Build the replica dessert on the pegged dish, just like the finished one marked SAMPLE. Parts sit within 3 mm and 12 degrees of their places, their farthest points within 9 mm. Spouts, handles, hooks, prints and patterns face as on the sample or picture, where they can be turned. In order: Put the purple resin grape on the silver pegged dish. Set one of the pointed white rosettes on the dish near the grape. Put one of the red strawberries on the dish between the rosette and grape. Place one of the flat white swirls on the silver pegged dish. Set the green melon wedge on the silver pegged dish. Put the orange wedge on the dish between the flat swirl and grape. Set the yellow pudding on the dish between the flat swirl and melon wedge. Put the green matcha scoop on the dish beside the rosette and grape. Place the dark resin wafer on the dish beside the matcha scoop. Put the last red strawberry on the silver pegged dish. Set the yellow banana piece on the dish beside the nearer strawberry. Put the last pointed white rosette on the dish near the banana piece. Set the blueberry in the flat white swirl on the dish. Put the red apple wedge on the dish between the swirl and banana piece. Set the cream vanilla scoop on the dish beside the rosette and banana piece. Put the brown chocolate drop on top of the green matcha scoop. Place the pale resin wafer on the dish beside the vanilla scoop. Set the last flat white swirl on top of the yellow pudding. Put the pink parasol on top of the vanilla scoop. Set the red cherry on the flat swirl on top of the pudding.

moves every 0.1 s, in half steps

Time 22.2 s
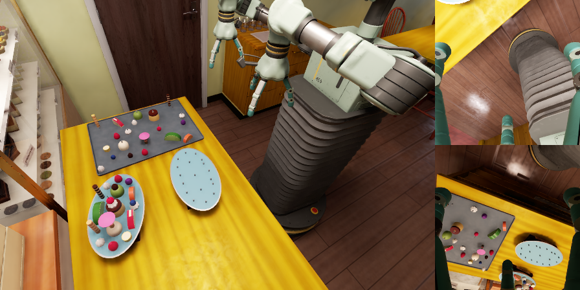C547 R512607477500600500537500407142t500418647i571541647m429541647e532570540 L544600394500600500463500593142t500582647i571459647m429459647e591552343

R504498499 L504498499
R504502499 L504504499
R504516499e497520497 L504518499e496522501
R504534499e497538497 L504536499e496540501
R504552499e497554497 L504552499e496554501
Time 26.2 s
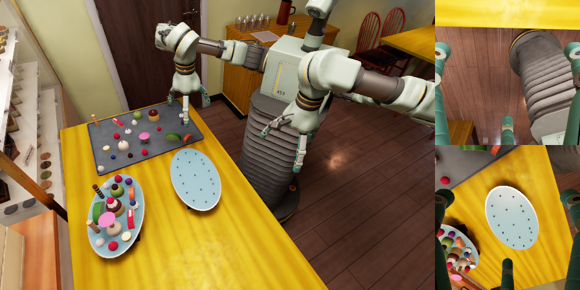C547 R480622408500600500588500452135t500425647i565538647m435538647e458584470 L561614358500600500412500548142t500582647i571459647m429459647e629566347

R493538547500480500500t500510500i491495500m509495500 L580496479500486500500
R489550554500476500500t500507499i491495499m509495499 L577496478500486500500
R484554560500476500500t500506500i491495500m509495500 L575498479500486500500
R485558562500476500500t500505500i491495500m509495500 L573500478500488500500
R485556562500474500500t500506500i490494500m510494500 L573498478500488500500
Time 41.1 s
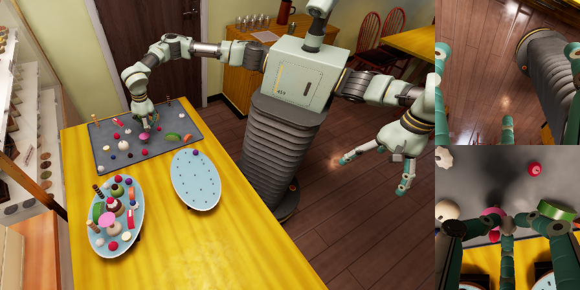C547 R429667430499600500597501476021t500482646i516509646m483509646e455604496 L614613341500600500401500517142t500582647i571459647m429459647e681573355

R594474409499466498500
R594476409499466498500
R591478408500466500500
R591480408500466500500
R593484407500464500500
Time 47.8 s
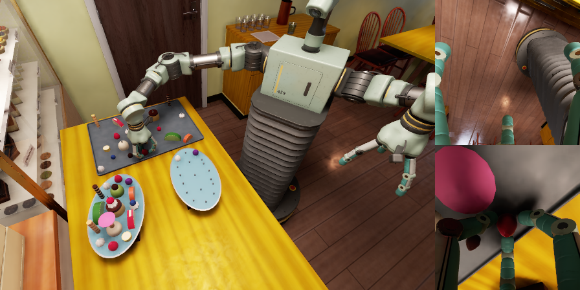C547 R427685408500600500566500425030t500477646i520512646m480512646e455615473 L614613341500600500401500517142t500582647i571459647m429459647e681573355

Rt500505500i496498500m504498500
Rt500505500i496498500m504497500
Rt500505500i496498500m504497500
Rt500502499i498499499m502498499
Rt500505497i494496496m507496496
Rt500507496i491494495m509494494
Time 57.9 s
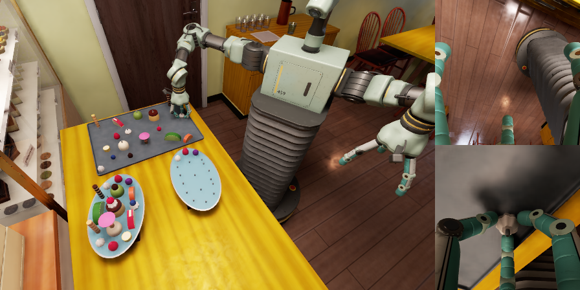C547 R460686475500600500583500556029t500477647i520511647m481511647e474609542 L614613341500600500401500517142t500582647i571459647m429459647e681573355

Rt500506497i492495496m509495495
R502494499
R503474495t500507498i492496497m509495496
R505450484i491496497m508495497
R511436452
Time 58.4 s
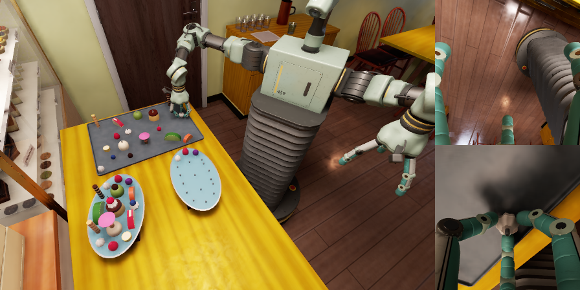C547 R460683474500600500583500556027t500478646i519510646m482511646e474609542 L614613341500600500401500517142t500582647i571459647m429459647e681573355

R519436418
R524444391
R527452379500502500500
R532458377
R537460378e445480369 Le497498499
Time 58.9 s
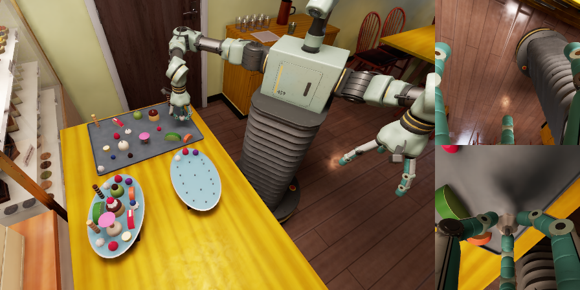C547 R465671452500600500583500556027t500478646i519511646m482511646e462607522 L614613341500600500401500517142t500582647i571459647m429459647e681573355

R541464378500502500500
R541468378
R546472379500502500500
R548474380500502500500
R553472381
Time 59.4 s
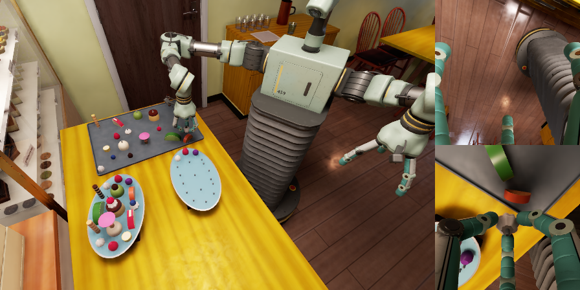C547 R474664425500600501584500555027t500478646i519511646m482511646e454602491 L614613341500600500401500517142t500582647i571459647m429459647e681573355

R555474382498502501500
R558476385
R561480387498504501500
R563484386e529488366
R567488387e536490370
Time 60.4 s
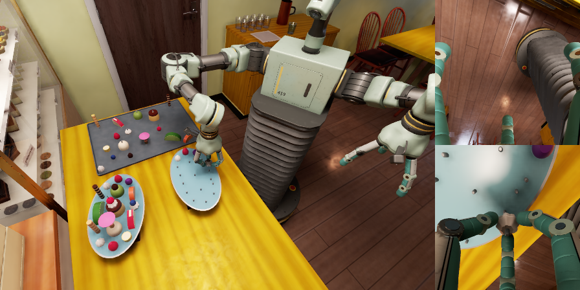C547 R501663378500600501585499552027t500478646i519511646m482511646e466601439 L615613341500600500401500517142t500582647i571459647m429459647e681573355

hold
R499502503498500501500
Rt500507497m507494496
R501498502
R501500502
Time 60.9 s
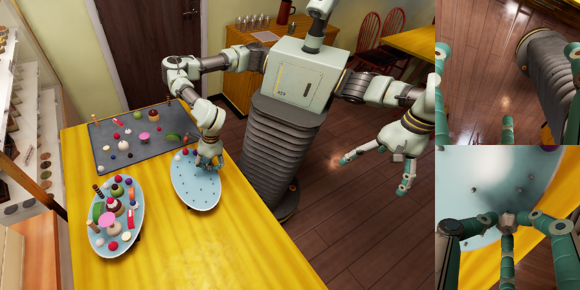C547 R501665377500600500585500552027t500478646i519511646m482510646e466602438 L615613341500600500401500517142t500582647i571459647m429459647e681573355

R499508503500506500500
R495516504500510500500
R495522504
R496520501
R501518502
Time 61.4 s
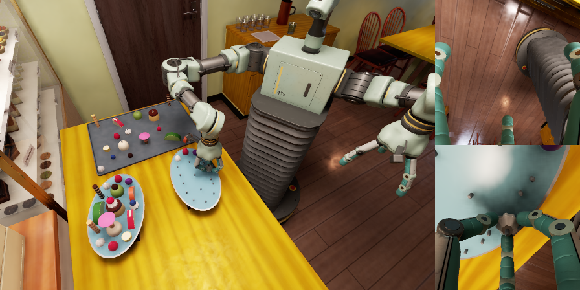C547 R500669377500600500588500548027t500478646i519511646m482510646e466605438 L615613341500600500401500517142t500582647i571459647m429459647e681573355

R501516502
R501518504
R501518502
R501514502
R501508502
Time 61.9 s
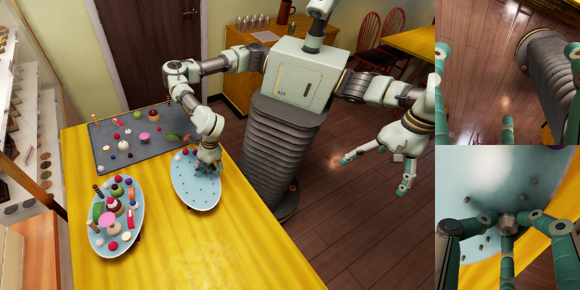C547 R500672377500600500588500548027t500478646i519511646m482510646e466607438 L615613341500600500401500517142t500582647i571459647m429459647e681573355

hold
hold
R501502502t500503499i496497499m504498499
R501498502t500500501i499500500m500500501
R501496502t500498500i501501500m499501500
R501492502t500497500i502501500m498501500
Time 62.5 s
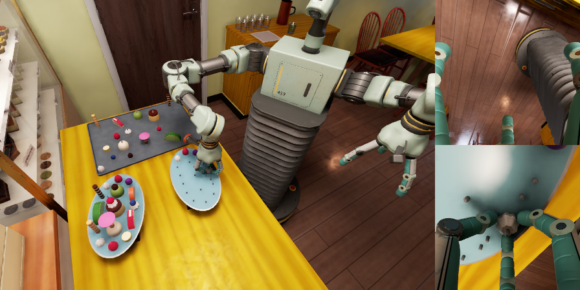C547 R500672377500600500588500548029t500477647i520511647m481511647e466607438 L615613341500600500401500517142t500582647i571459647m429459647e681573355

R499474503t500496499i503502499m496502499
R496452508498498501500t500492500i507504500m492504500
R482436527498488501500i507504500m492504500
R466436549500476500500
R447448568500466500500t500498500m497502500
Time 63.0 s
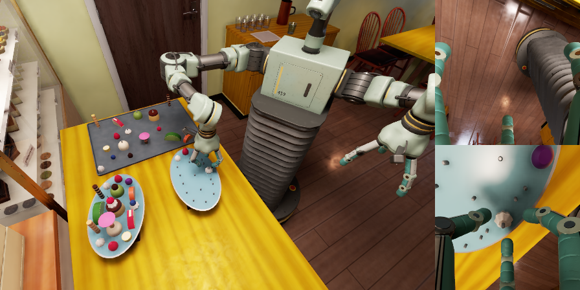C547 R498663380499600500584501554046t500468646i527515646m473515646e464601442 L615613341500600500401500517142t500582647i571459647m429459647e681573355

R438466580500460500500
R436482585500458500500
R436492585502458499500
R436498585502458499500
R435504583500458500500
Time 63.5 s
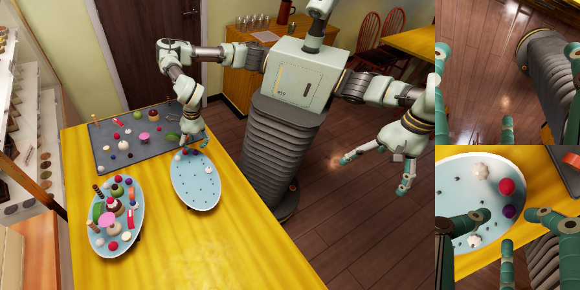C547 R482659400500600500561500579049t500468646i528516646m472516646e457597463 L615613341500600500401500517142t500582647i571459647m429459647e681573355

R435508583500458500500
R437512582500458500500
R438514584500456500500
R438516584500456500500
R435524583501456502500
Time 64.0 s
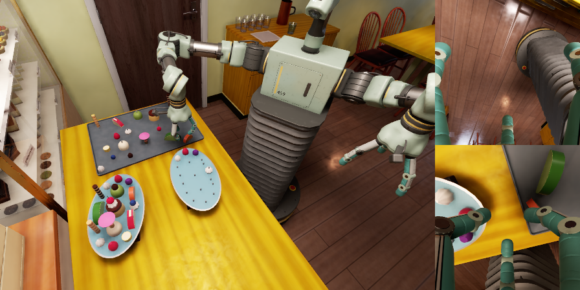C547 R468662418500600499532501595049t500468646i528516646m472516646e454598485 L615613341500600500401500517142t500582647i571459647m429459647e681573355

R437532582501458502500
R437540582501458502500
R442546579500460500500
R457552559500470500500
R474554536500482500500
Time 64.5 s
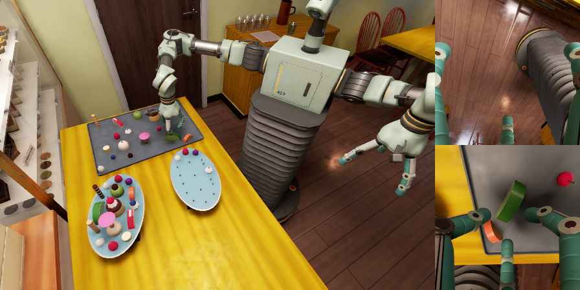C547 R455672434500600499504501600049t500468646i528516646m472516646e456603503 L614613341500600500401500517142t500582647i571459647m429459647e681573355

R491536516
R498518507
R501500502501498502500
R503498501
hold
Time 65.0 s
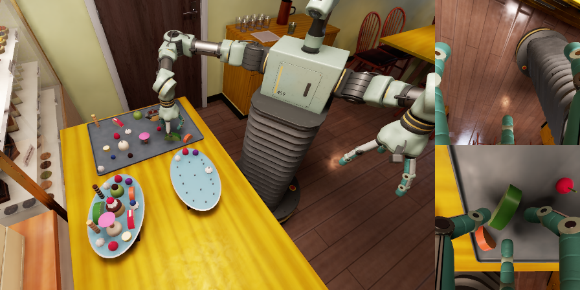C547 R454676435500600500502500600049t500468646i528516646m472516646e456605505 L614613341500600500401500517142t500582647i571459647m429459647e681573355

R502500499500500500500
R502512499
R501524497500502500500e497500484
R502532499
R502528499500502500500
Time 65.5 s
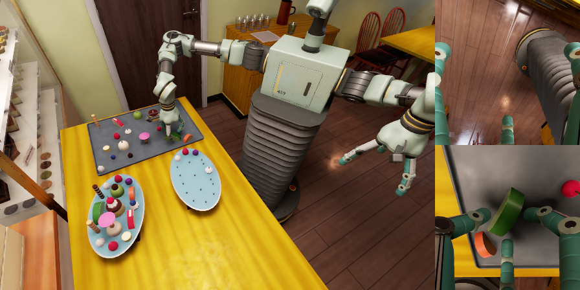C547 R454680434500600500502500600049t500468646i528516646m472516646e456605503 L614613341500600500401500517142t500582647i571459647m429459647e681573355

R503522501
R503514501
hold
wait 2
Rt500504500i497498500m503499500
Ri496498500m504498500
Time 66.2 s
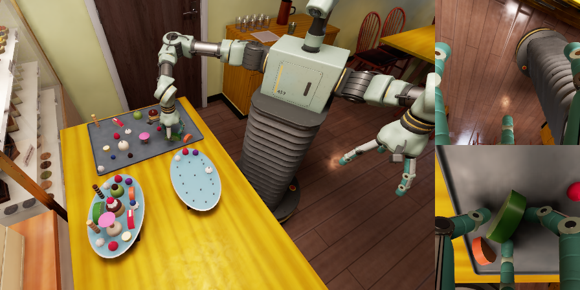C547 R455683434500600500503500600048t500468646i528516646m472516646e456606503 L614613341500600500401500517142t500582647i571459647m429459647e681573355

Rt500504500
Rt500504500i496498500m504498500
Rt500504500i496498500m504498500
Rt500504500i496498500m504498500
Rt500504500i496498500m504498500
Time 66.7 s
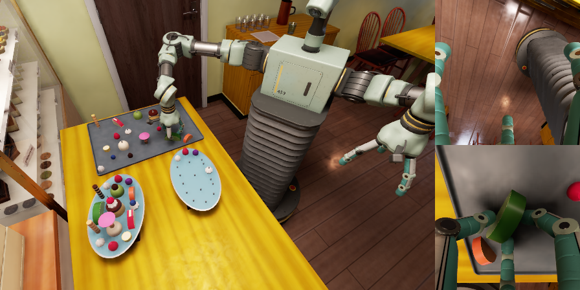C547 R455683434500600500503500600035t500475646i522513646m478513646e456606503 L614613341500600500401500517142t500582647i571459647m429459647e681573355

Rt500504500i496498500m504498500
Rt500499500i496498500m504498500
Rt500499500i501500500m504497500
Rm504497500
Rm504497500
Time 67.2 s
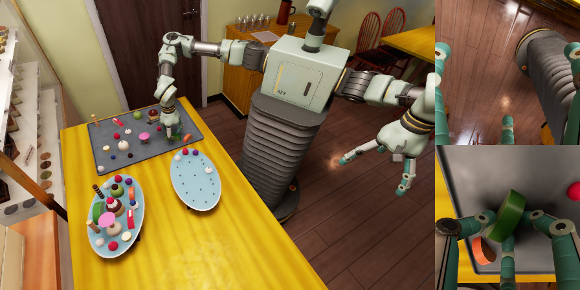C547 R455683434500600500503500600030t500475647i520512647m482511647e456606503 L614613341500600500401500517142t500582647i571459647m429459647e681573355

Rt500507497i491494496m507495496
Rt500514494i482489491m514491491
R501494502t500520491i477486487m520488487
R502472499i484489491m516488489
R503446495500504500500t500518492i487489491m513489491
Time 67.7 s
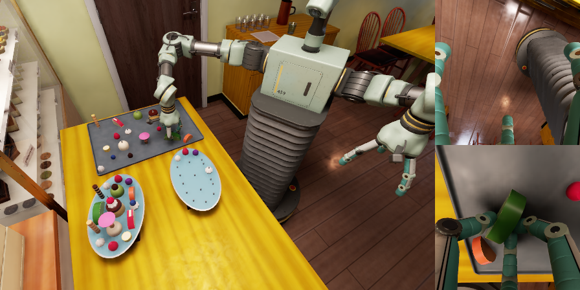C547 R454682434500600500503500600015t500477646i507509642m493509642e456606503 L614613341500600500401500517142t500582647i571459647m429459647e681573355

R510420473500514500500t500518492i491489493m509489493
R518410447500526500500m509488493
R527412423500536500500
R531424409500542500500
R531436405500546500500
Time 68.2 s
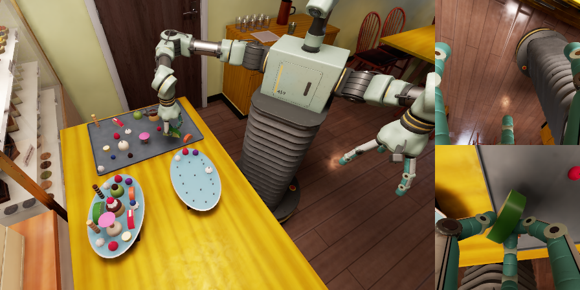C547 R458665423500600500522500598014t500477646i507509642m494509642e454600493 L614613341500600500401500517142t500582647i571459647m429459647e681573355

R531446405500546500500i492488493
R532456407500546500500e505472395
R532464407500546500500
R531468405500546500500i492487493m508487493
R531472405498546501500
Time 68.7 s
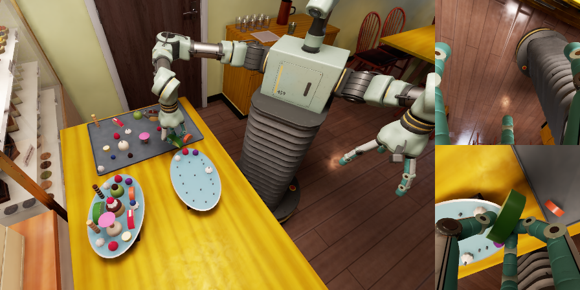C547 R465656401500600500555499584014t500477646i507509642m494509642e455594471 L615613341500600500401500517142t500582647i571459647m429459647e681573355

R531478405498546501500
R532484407498546501500
R532492407500546500500
R532500407500546500500
R532512407500546500500m507486493
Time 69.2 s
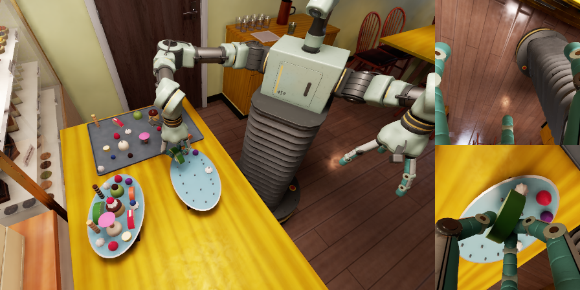C547 R472653380500600500581499559014t500477646i507509642m494509642e461594450 L615613341500600500401500517142t500582647i571459647m429459647e681573355

R529524412498544501500
R523542435498532501500i493486493
R513552462498520501500
R504540488
R501518497
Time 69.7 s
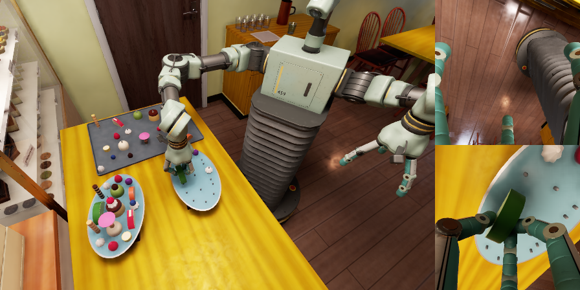C547 R476662366500600500592500539014t500476646i507508642m494508643e467600437 L615613341500600500401500517142t500582647i571459647m429459647e681573355

hold
hold
Rt500519491i494486493m506486493
hold
hold
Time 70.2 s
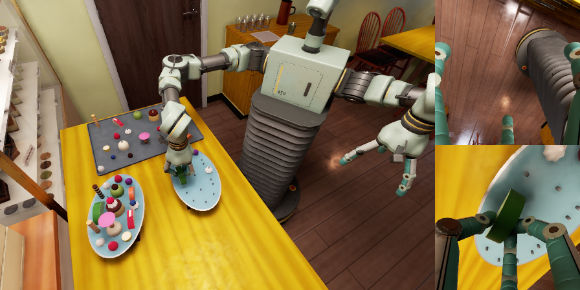C547 R476663366500600500592500539014t500476646i507508642m494508642e467600437 L615613341500600500401500517142t500582647i571459647m429459647e681573355

R497498505
hold
hold
Rm505486493
R501498502
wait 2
R505508503499502509500
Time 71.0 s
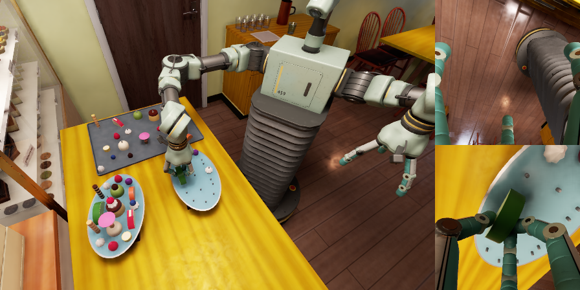C547 R476663366500600500592500539014t500476646i507508642m494508642e467601437 L615613341500600500401500517142t500582647i571459647m429459647e681573355

R509518501499502517500t500520491i495486494m504486494
R509526501499502515500
R504522501
R501520504
R499518504
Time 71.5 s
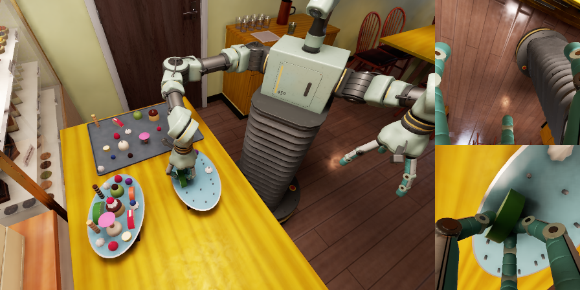C547 R477668366493600499592507538014t500476646i507508642m494508643e467602436 L615613341500600500401500517142t500582647i571459647m429459647e681573355

R499518504
R499520503
R501516502
Ri496486494m503486495
hold
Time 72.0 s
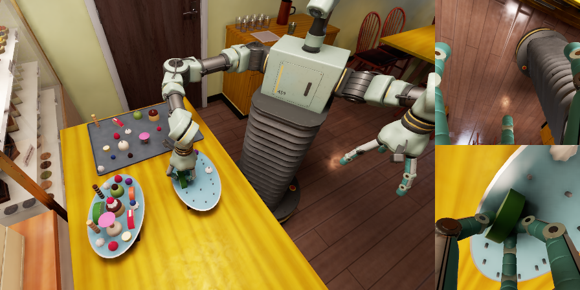C547 R477670366492600499592508538014t500476646i507508642m494508642e467604436 L615613341500600500401500517142t500582647i571459647m429459647e681573355

hold
R499504503t500511496i497494498m502495498
R499498503500500500500t500499500i499500500m500499500
Rt500498500i501501500m499501500
R501498504t500497500i503501500m497501500
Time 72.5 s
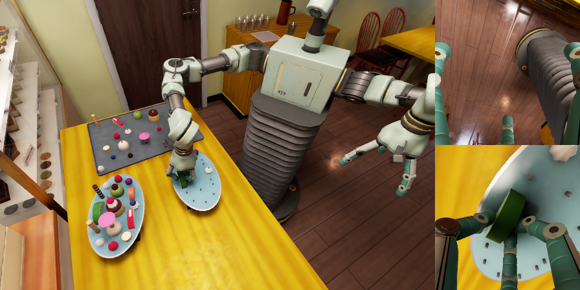C547 R477670366492600499592508538016t500475647i507509643m493509643e467604436 L615613341500600500401500517142t500582647i571459647m429459647e681573355

R501496504t500497500i504501500m496501500
R501490504t500493500i512505502m487505502
R499468504i514505503m485505503
R498444507500496500500t500498500i513505503m487505503
R498434520498484501500t500502500m492502502
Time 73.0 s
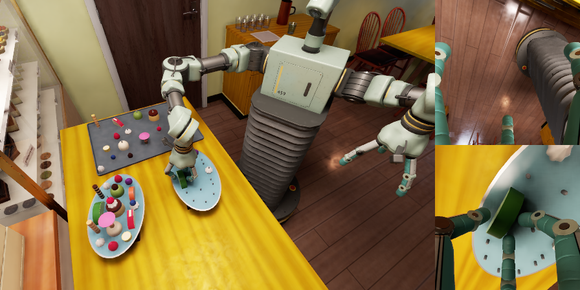C547 R477666366492600499592508539039t500467647i521514645m479514645e467601437 L615613341500600500401500517142t500582647i571459647m429459647e681573355

R498440537498470501500i505501501m495501501
R498460549498460501500
R496476552497456499500
R496488552497456499500
R496492552496456499500
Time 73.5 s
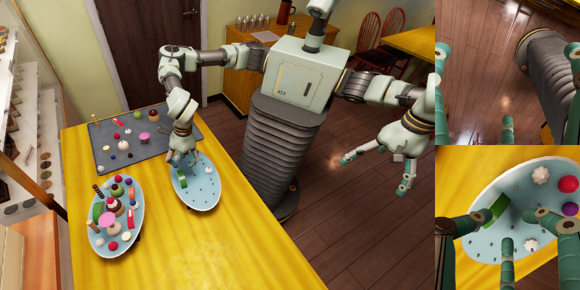C547 R476657375493600495578509562044t500470647i526515646m475515646e462596447 L615613341500600500401500517142t500582647i571459647m429459647e681573355

R496494552496456499500
R496496552496456499500m499500501
R496496552497456499500
R496498552497456499500
R496500552497456499500
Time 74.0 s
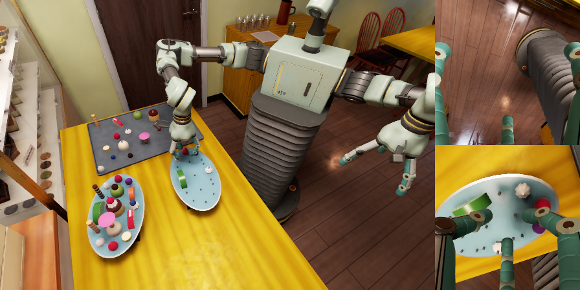C547 R475657386496599490553511584044t500470647i526515646m473515647e458596460 L615613341500600500401500517142t500582647i571459647m429459647e681573355

R496502552497456499500
R496504552497456499500
R496506552497456499500
R496508552497456497500
R496508552497456497500
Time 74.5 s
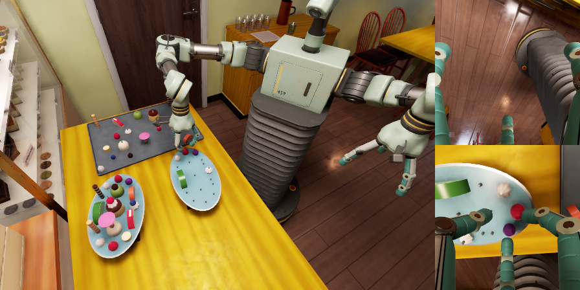C547 R474658397501599487521512597044t500470647i526515646m473515647e455597473 L615613341500600500401500517142t500582647i571459647m429459647e681573355

R496506552497456497500
R496506552499456498500
R496506552499456498500
R496508550499456498500
R498508549499456496500
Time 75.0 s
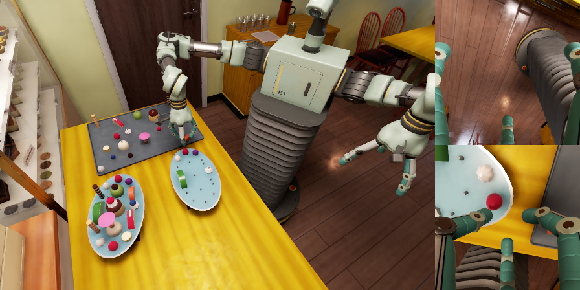C547 R473660408507599487488514598044t500470647i526515646m473515647e454599485 L615613341500600500401500517142t500582647i571459647m429459647e681573355

R496510550499456496500
R496512550499456496500
R496514550499456496500
R498516549499456496500
R498518551499456496500
